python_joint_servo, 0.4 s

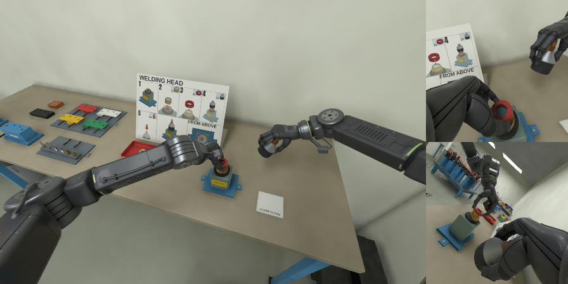R joints 70 62 -85 80 146 -55 -86, 539 -251 143, 10 39 -91, 24 88 40, 45, tips 12 8 105, 19 66 105, 5 66 105, -9 36 47, -18 35 42. L joints 61 25 -77 104 39 -57 80, 506 -79 130, -10 -49 -87, -98 20 0, 21, tips 12 -15 104, 12 -59 105, 6 -38 53, -8 -36 47, -18 -35 43. Torso joints 792. Base. Head -6 45. Camera 135 -10 604, 70 -7 -71, -11 -99 0
right.servo_j([1.230, 1.089, -1.476, 1.401, 2.557, -0.953, -1.498])
right.gripper.move(0.045)
right.move_thumb(0.012, 0.008, 0.105)
right.move_index(0.019, 0.066, 0.105)
right.move_middle(0.005, 0.066, 0.105)
right.move_ring(-0.009, 0.036, 0.047)
right.move_little(-0.018, 0.035, 0.042)
left.servo_j([1.066, 0.431, -1.338, 1.823, 0.684, -0.999, 1.394])
left.gripper.move(0.021)
left.move_thumb(0.012, -0.015, 0.104)
left.move_index(0.012, -0.059, 0.105)
left.move_middle(0.006, -0.038, 0.053)
left.move_ring(-0.008, -0.036, 0.047)
left.move_little(-0.018, -0.035, 0.043)
torso.move(0.792)
base.move(0.000, 0.000, 0.000)
head.move(-0.105, 0.787)

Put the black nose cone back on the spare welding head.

right.servo_j([1.231, 1.090, -1.476, 1.404, 2.555, -0.952, -1.496])
right.gripper.move(0.030)
right.move_thumb(0.014, 0.031, 0.101)
right.move_index(0.019, 0.055, 0.104)
right.move_middle(0.005, 0.056, 0.103)
right.move_ring(-0.009, 0.036, 0.046)
left.servo_j([1.108, 0.385, -1.372, 1.808, 0.665, -1.106, 1.381])
left.gripper.move(0.006)
left.move_thumb(0.013, -0.027, 0.102)
left.move_index(0.014, -0.047, 0.102)
left.move_middle(0.006, -0.038, 0.052)
left.move_ring(-0.009, -0.035, 0.047)
base.move(0.000, 0.000, -0.001)
